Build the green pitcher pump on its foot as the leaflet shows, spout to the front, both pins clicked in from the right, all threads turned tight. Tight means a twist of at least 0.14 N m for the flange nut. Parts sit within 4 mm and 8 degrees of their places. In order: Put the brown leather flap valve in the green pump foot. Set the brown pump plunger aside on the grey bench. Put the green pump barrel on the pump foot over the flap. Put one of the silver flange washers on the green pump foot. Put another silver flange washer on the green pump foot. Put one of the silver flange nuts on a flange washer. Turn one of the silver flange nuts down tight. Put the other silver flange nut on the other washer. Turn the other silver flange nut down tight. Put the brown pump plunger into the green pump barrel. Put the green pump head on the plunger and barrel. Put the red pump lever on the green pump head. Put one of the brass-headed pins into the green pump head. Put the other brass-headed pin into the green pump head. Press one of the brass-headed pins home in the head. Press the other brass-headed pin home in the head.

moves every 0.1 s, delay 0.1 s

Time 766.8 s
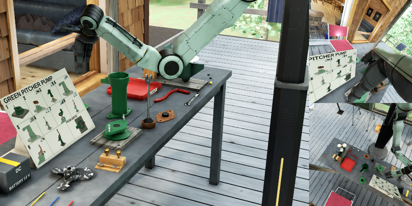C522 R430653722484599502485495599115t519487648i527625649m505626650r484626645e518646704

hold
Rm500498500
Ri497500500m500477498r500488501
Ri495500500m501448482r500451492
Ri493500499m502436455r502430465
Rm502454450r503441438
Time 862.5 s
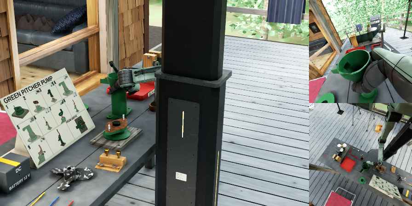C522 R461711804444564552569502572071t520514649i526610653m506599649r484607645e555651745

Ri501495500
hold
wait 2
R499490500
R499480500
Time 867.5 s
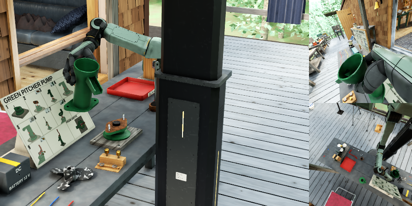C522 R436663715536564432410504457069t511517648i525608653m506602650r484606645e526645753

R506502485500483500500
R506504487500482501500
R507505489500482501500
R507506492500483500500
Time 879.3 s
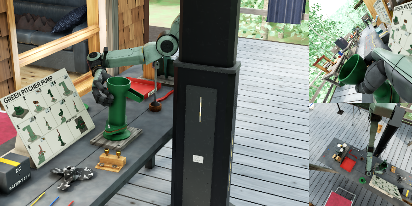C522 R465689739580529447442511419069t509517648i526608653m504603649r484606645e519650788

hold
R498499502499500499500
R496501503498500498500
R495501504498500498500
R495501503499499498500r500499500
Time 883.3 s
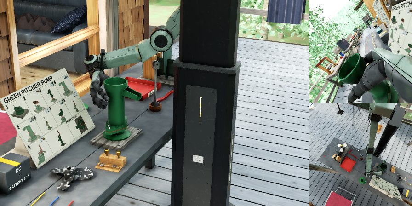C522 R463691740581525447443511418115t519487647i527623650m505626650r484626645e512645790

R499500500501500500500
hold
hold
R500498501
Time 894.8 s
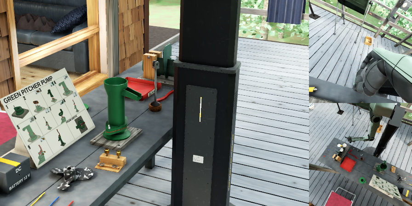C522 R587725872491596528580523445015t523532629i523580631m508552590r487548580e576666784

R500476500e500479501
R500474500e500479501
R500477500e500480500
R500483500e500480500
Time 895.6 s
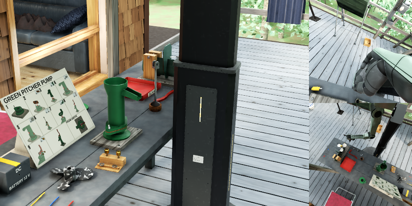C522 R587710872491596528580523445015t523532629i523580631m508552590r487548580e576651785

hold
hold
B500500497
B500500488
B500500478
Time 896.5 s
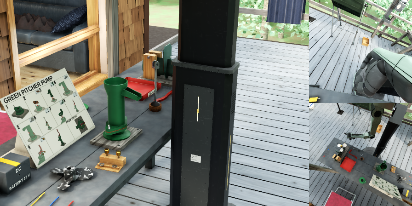C522 R593710871493596528576523440015t523532629i523580631m508552590r487548580e577651784

B490500501
B485500501
B480500500
B476500499
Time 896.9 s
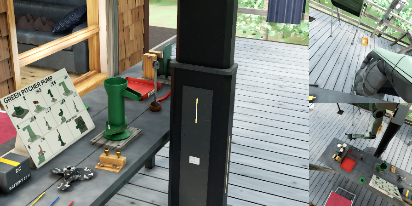C522 R591710866493596528577523440015t523532629i523580631m508552590r487548580e575651780

B472500500
B468500500
B463500500
B459500499
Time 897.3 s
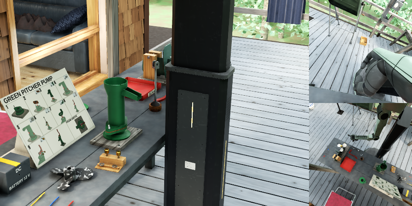C522 R585710854493596528577523440015t523532629i523580631m508552590r487548580e570651769

B456500500
B453500500
B450500500
B447500500
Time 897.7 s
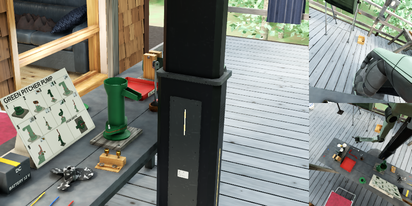C522 R576710835493596528577523440015t523532629i523580631m508552590r487548580e562651751

B444500500
B442500500
B440500500
B438500500
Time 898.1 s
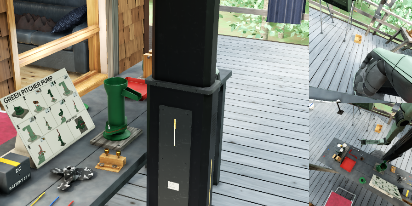C522 R564710809493596528577523440015t523532629i523580631m508552590r487548580e548651723

B437500500
B436500500
B435500500
B435500500
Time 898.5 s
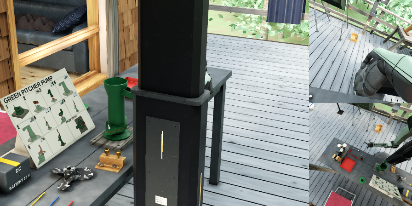C522 R554710787493596528577523440015t523532629i523580631m508552590r487548580e539651703

B435500500
B435500501
B436500501
B437500500
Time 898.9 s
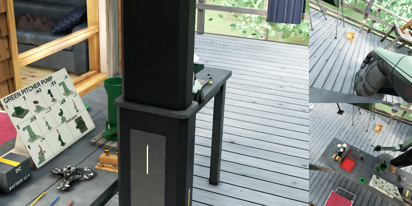C522 R541710760493596528577523440015t523532629i523580631m508552590r487548580e527651677

B438500500
B440500500
B442500500
B444500500
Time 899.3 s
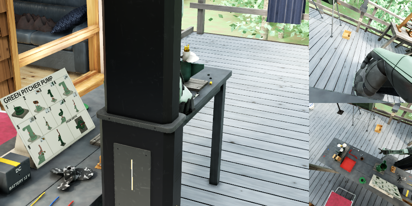C522 R529710735493596528577523440015t523532629i523580631m508552590r487548580e515651651

B447500500
B450500500
B453500500
B456500500
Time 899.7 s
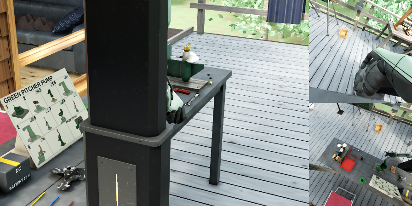C522 R519710714493596528577523440015t523532629i523580631m508552590r487548580e505651630

B459500500
B463500500
B468500500
B472500500
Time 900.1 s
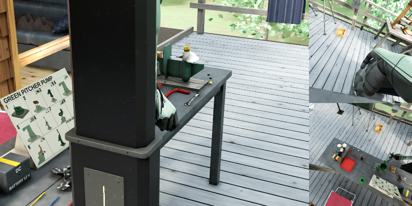C522 R511710696493596528577523440015t523532629i523580631m508552590r487548580e496651610

B476500500
B480500501
B484500501
B489500500
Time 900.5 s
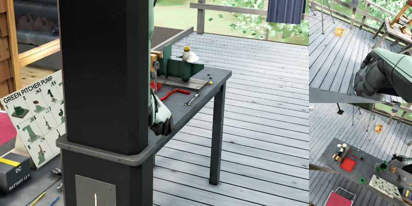C522 R508710689493596528577523440015t523532629i523580631m508552590r487548580e492651603

B494500500
hold
hold
hold
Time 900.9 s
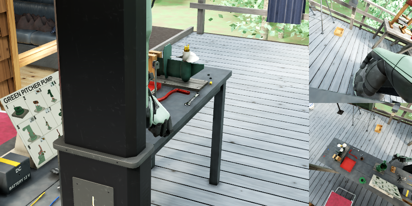C522 R507710687493596528577523440015t523532629i523580631m508552590r487548580e491651600

hold
hold
hold
hold
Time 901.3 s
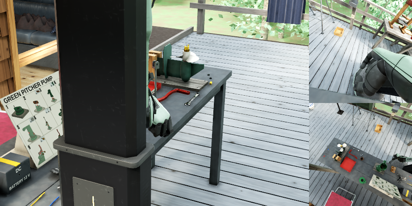C522 R507710687493596528577523440015t523532629i523580631m508552590r487548580e491651600

hold
R490504498500497498500
R479508494499494496500
R470512491499492495500
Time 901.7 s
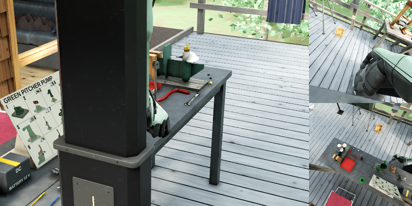C522 R502712686495596527580520444015t523532629i523580631m508552590r487548580e491651599

R464516489499491494500
R461519487499491494500
R459520486499491495500
R459518485499491495500
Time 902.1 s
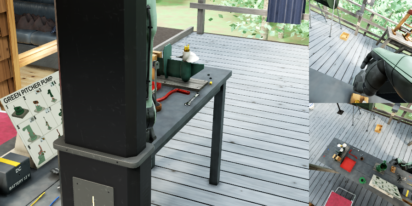C522 R488719681500597526588512454015t523532629i523580631m508552590r487548580e492651598

R460515484498492495500
R463512483497493496500
R467509484497494496500
R475506489498495497500
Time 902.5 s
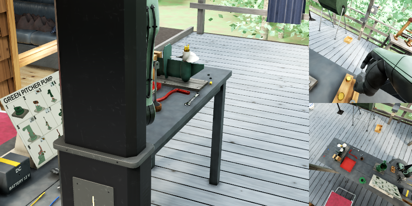C522 R471725673506597524593503464015t523532629i523580631m508552590r487548580e490651600

R483507494498497499500
R493511498
R498513502
R501509503
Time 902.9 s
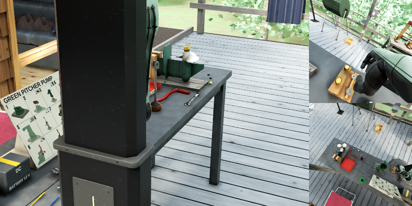C522 R465729671508597523595500468015t523532629i523580631m508552590r487548580e487651603

R501503501500499500500
hold
hold
hold
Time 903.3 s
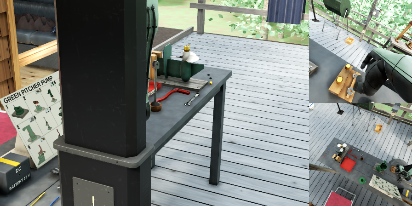C522 R465731671508597523595500468015t523532629i523580631m508552590r487548580e486651604

hold
hold
R502509501
R504519502500501500500
R504520503
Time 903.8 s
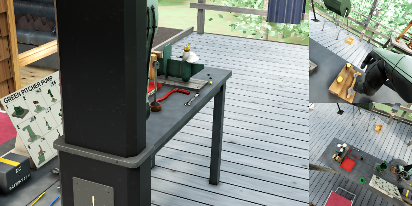C522 R466735671508597523595500468015t523532629i523580631m508552590r487548580e485651605

R502517503
R502514502
R502511502
hold
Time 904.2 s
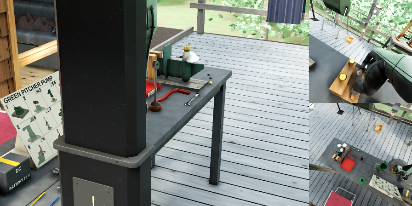C522 R467741673508597523595500468014t522533628i523580631m508552590r487548580e484650607

R501504500
hold
hold
R501502500
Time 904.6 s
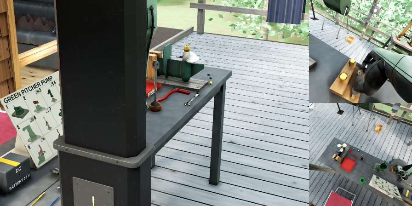C522 R467741673507597523595501468014t522533627i523580631m508552590r487548580e484650608

R501501500t500498502
hold
Rt500498503
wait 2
Rt500502501i500496500
R500501500t500504500i500495500
Rt500504500i500499500
R500500501
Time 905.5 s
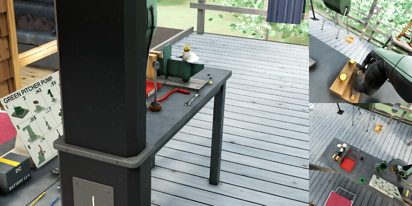C522 R467741673508597523595500468012t522534629i523579631m508552590r487548580e484650607

Rt500502500
hold
R500501500t500498500i500497499m500500499
Rt500498499i500496498m500500497r500501497
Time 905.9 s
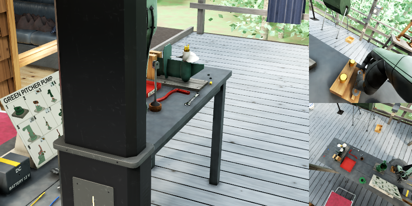C522 R467741673508597523595500468009t522538628i523579631m508552590r487548580e484650608

R500500500t500498500m500499496r500500496
Rt500501500m500500496
Ri500498500m500500496r500500497
R500501500m500500497r500501497
